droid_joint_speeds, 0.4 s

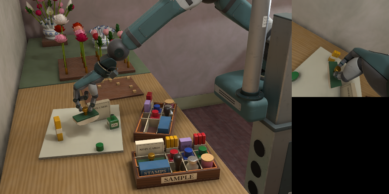R joints -81 44 84 12 10, 149 689 116, -9 9 -99, 30 95 6, 8, tips 15 31 124, 16 63 125, 7 44 65. Torso joints 618. Base. Camera -868 775 637, 86 -26 -44, -30 -95 -2

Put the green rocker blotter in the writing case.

[-0.06, -0.30, 0.47, -0.29, -0.64, 1.00, 0.000, -0.001, 0.002, -0.001, 0.003, 0.002, 0.000, -0.003, 0.007, 0.000, 0.000, 0.000, 0.000]
